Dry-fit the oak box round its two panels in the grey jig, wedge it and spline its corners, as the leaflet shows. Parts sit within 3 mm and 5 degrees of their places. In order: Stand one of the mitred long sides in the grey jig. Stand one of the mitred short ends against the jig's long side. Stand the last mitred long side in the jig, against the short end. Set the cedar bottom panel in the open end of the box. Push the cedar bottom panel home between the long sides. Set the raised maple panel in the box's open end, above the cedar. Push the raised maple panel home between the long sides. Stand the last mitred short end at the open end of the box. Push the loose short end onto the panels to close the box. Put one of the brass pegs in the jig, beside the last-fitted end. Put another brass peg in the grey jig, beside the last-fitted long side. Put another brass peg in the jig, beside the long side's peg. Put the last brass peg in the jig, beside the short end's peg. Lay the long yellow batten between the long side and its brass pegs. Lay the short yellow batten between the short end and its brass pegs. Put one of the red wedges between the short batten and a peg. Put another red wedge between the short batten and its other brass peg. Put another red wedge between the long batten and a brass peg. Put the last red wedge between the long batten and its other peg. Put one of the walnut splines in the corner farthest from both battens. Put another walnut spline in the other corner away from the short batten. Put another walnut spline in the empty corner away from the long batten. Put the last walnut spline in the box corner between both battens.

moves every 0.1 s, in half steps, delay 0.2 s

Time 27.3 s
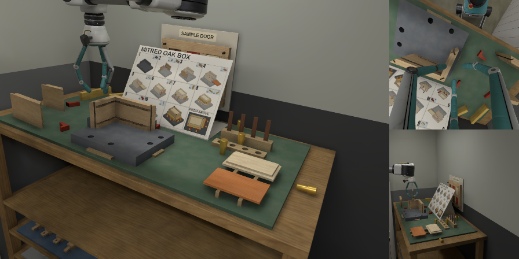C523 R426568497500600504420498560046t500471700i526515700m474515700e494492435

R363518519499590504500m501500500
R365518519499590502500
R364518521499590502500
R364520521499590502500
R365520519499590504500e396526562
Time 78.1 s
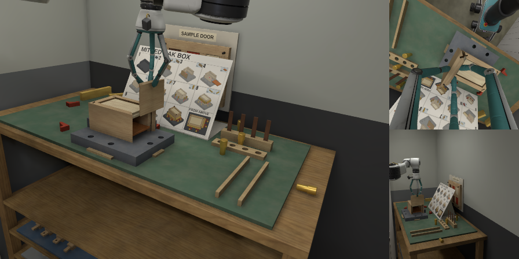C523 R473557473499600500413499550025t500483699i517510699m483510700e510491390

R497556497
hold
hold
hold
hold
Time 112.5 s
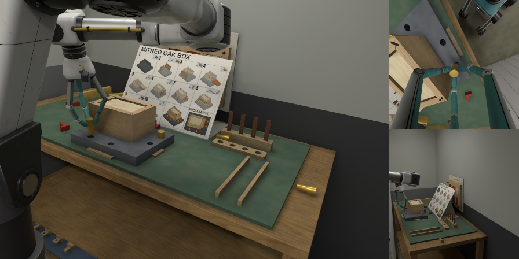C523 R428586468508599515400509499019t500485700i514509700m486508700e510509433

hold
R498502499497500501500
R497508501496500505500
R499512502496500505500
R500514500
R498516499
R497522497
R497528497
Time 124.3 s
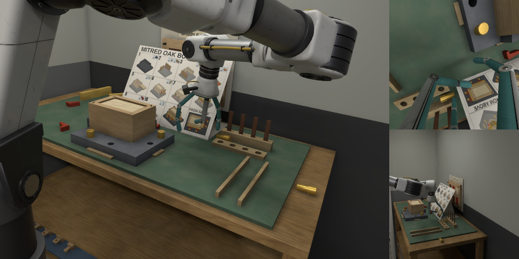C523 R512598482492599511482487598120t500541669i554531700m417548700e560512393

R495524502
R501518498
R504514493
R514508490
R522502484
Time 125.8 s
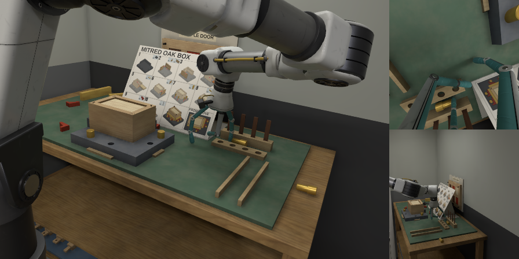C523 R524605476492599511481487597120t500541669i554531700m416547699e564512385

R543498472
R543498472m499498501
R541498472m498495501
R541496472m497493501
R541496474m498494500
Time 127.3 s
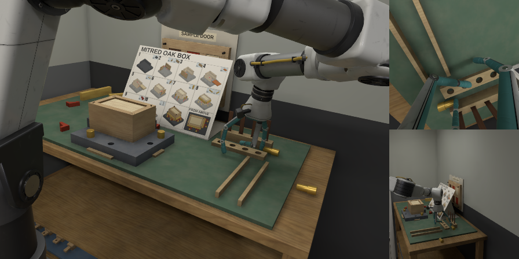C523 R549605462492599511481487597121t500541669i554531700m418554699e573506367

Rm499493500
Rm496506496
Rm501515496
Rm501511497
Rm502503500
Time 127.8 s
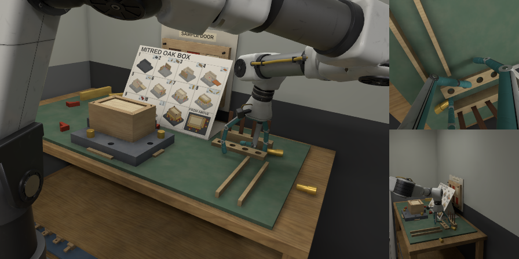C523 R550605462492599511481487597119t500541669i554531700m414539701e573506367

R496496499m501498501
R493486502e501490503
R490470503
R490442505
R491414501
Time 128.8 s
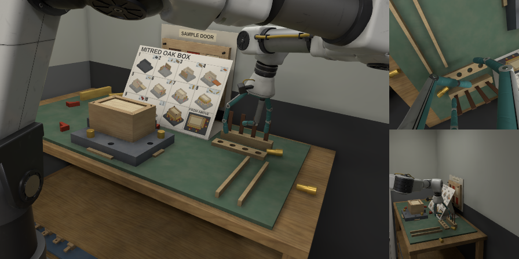C523 R549586463491599512487487598120t500541669i554531700m416548699e574500365

R547476516487588519500
R549482517485590518500e497494516
R549486517485590518500e496494518
R551486517483590518500
R549488517482590517500
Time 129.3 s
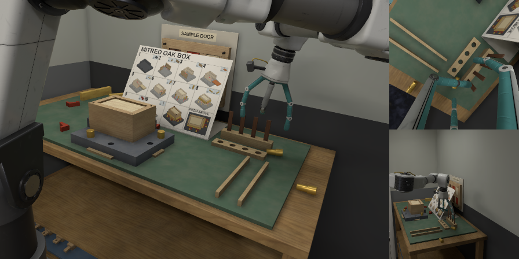C523 R558578466485598510542497591120t500541669i554531700m416548699e574498367

R549488517480590516500
R549488517480592516500
R549488517478590516500
R549490517478590516500
R550506515475590517500
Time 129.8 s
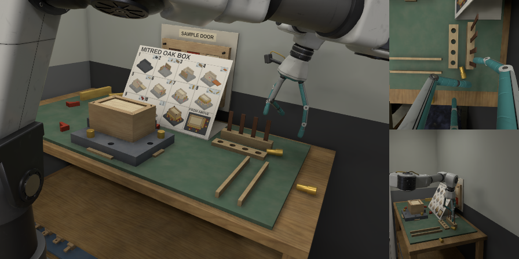C523 R569576470478597508589517542120t500541669i554531700m416548699e572498373

R547528516476588515500e480512552
R540564512479572512500e477520549
R527594509485552507500
R514600503492530504500
R504588499
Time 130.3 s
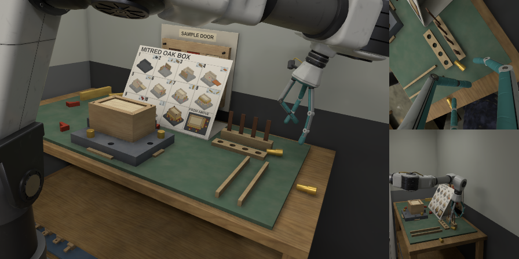C523 R578582473472596506595529489120t500541669i554531700m416548699e570500380

R501558496
R497530497
hold
hold
R497498497
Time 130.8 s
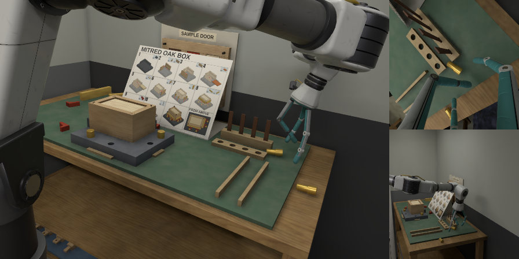C523 R579596474471596507593530480120t500541669i554531700m416548699e567505384

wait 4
R497494497
hold
hold
hold
Ri495497500m504498500
Ri483490500m508495502
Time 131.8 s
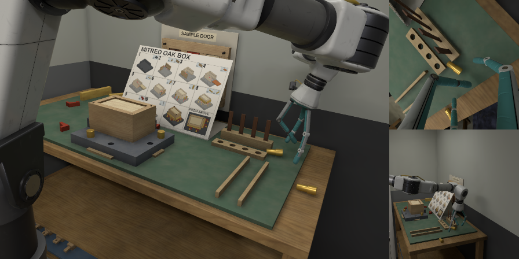C523 R579596474471596507593529480120t500541669i554531700m416548699e567506384

Ri483490500m518490506
Ri485491500m518490505
Ri487492500m518489504
Ri489494500m518489503
Rm518489502
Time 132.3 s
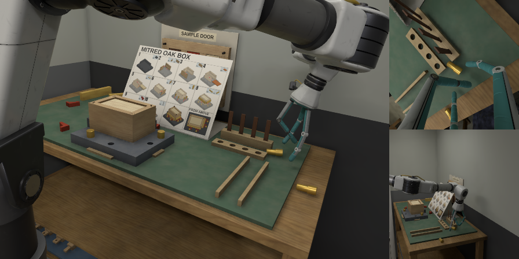C523 R579596474471596507593529480089t500541669i534520700m437537705e567506384

Rm515492501
Rm509495499
Rm506496499
Rm505497498
Rm505497498
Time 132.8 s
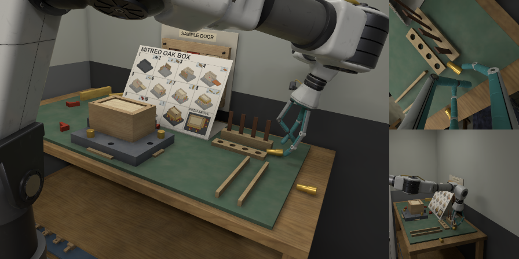C523 R579596474471596507593529480064t500541669i525515700m461523706e567506384

Rm505497498
Rm505497498
Rm505497498
Rm505497498
Rm505497497
Rm504498498
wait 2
R492512497499500497500
R490528499498500495500
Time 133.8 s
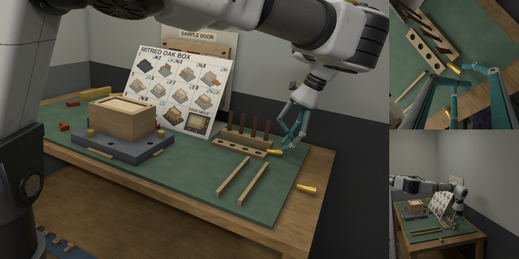C523 R579596474471596507593529480054t500541669i525515700m474515700e567506384

R485538499
R487538500498500495500
hold
R492512497
hold
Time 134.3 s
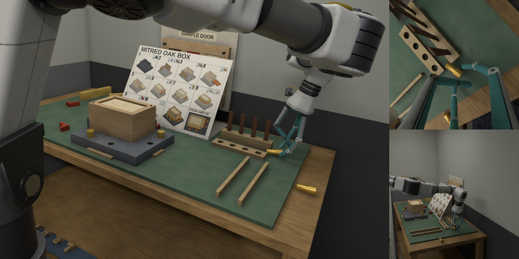C523 R578602474474596505594527479054t500541669i525515700m474515700e566508385

hold
hold
Ri490494500m510494500
Rm511494500
Ri490494500m511494500
Ri493496499m506496499
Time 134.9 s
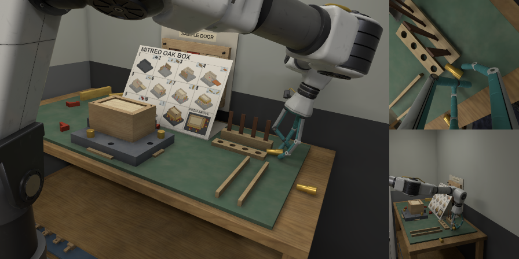C523 R577603474474596505594526479049t500541669i523513700m477513700e565509385

Ri488494498m510495498
Ri486494497m514494496
Ri485495496m517495495
Ri481497495m520497494
Ri479499494m521500494
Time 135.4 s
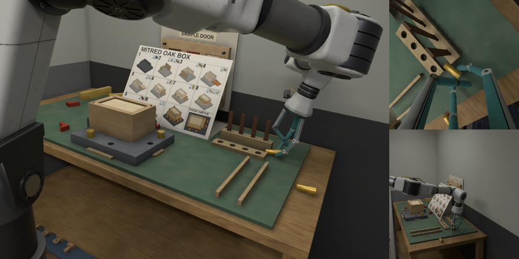C523 R577603474474596505594526479037t500541669i516506701m484506701e565509385

Ri478501494m522502494
hold
hold
R498472499
R493448496501500498500
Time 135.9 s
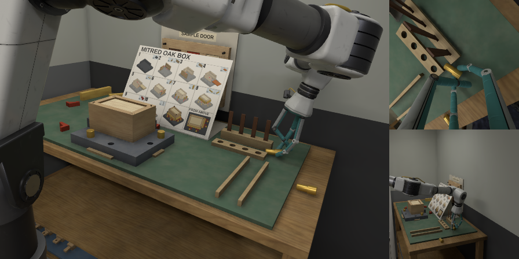C523 R577603474474596505594526479037t500541669i515507701m485508701e565509385

R467432485508494496500
R435434467515486493500e542464421
R400448464525476488500
R373462469534468482500
R358474490539462478500
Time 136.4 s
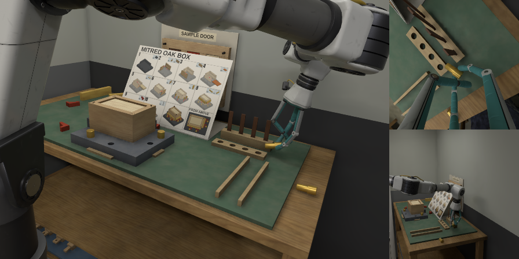C523 R574595473476597508595525483038t500541669i515509702m485509701e569505378

R352480507543458474500
R351480521544456471500
R351480527544454469500
R352480530543454466500
R352480530542456464500e489532520
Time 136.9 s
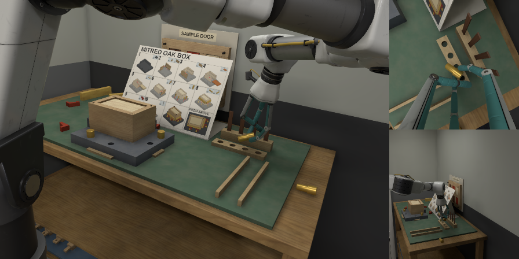C523 R549590472488595528599509512038t500541669i515509702m485510701e574502363

R359472528541460461500e485534531
R365464524538462462500
R374464497533468465500
R378472467528472467500
R379486440526476469500
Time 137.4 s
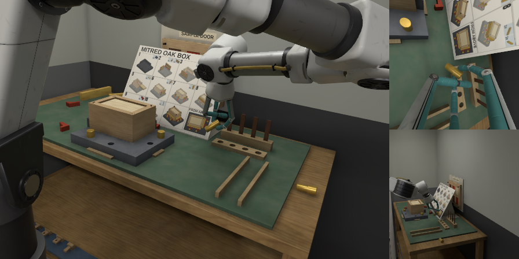C523 R519585480501584554587473540038t500541669i515509702m485510701e571510369

R375500426524478468500e475560519
R370510422524478468500e462572529
R368512421524480468500e451584538
R367514419522480467500e436596546
R367514419522480465500e422602549
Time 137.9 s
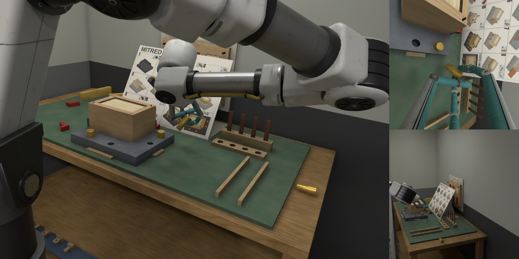C523 R495584470509573568571447547038t500541669i515509702m485510701e564523375

R367514419521482463500e407606555
R367514419521482463500e391606554
R366516421522484461500e374604552
R367518431522484459500e364606538
R375520464524484453500e363598523
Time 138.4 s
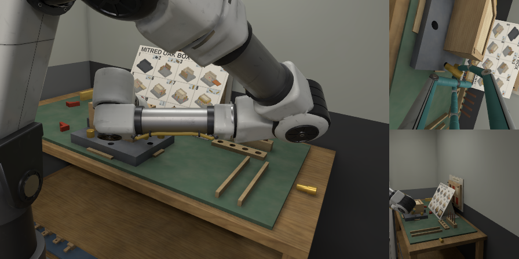C523 R472586456515561578551428547038t500541669i515509702m485510701e549541385

R389522502524484449500e377584509
R419520534521486452500e407558500
R448514548517490462500e442536495
R474508538510494476500e472518495
R488502521
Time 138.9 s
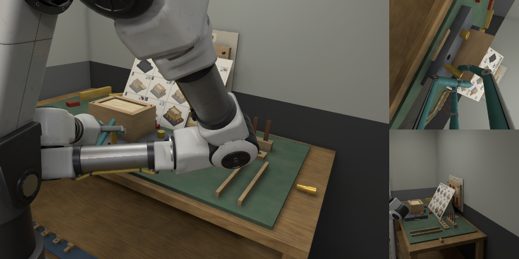C523 R449589451522541588520409538038t500541669i515509702m485509701e522560390

hold
R497498501
hold
hold
hold
hold
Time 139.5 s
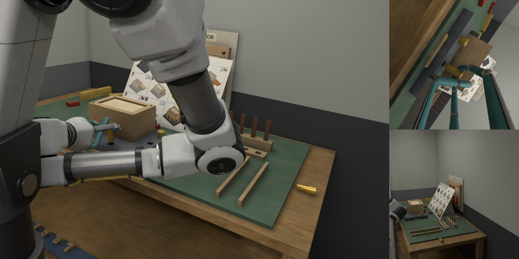C523 R446590456523535591509406534038t500541669i515509702m485509701e518563390

hold
hold
hold
R498500499
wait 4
R497504497501500503500
R497508497501500504500e507508479
R497512497e507514473
R499512497e506514470
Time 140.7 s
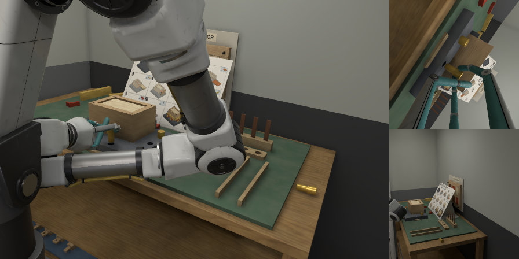C523 R446591457523535591509406534038t500541669i515509702m485509701e518563389

R497516497
R499520497
R499528497
R499530497
R496526499
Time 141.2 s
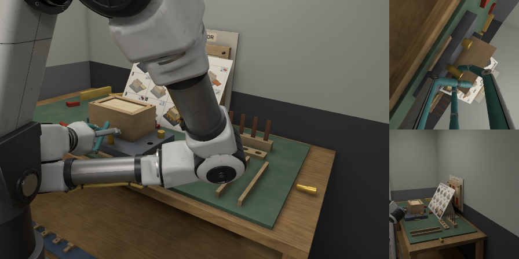C523 R446594456523535591511407534038t500541669i515509702m485509701e518565385

R496522499
hold
hold
hold
hold
